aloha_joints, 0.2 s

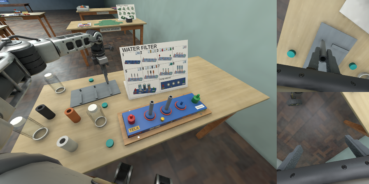R joints 138 90 -119 112 -83 107 -72, 330 -431 228, 1 0 -100, 100 9 1, 110. L joints 88 43 -92 56 -89 86 -27, 566 364 104, 0 0 -100, -64 -77 0, 17. Torso joints 349. Base. Head 15 46. Camera 118 21 463, 67 18 -72, 26 -97 0
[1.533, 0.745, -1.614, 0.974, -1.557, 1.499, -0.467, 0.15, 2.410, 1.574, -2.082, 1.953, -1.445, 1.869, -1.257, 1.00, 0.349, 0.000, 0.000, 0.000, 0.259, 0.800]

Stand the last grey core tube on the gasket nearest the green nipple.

[1.618, 0.782, -1.596, 1.071, -1.546, 1.595, -0.406, 0.09, 2.410, 1.575, -2.082, 1.953, -1.445, 1.869, -1.258, 1.00, 0.349, 0.000, 0.000, 0.000, 0.258, 0.799]
